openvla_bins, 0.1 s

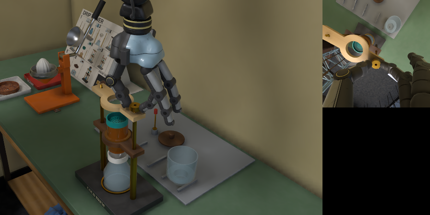R -61 -14 869, -6 85 52, 93 24 -29, 21, tips 0 -24 175, 30 94 177, 0 20 178, -30 98 176. Base. Camera 771, 6 -86 -51

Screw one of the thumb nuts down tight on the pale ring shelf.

128 128 128 125 164 149 9 128 128 128 128 128 128 128 128 128 128 128 128 128 128 128
